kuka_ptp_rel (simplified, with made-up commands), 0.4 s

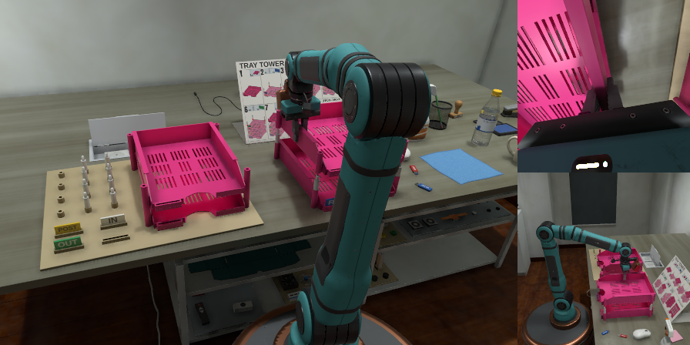R joints 19 -11 118 -3 73 -10, 502 -168 145, -1 -6 -100, 14 99 -6, 14. Camera -483 514 734, 75 -41 -52, -46 -89 4

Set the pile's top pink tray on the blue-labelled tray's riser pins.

PTP_REL {A1 -0.03, A2 0.06, A3 0.86, A4 -0.02, A5 -0.92, A6 0.10}
GRIP(0.0)
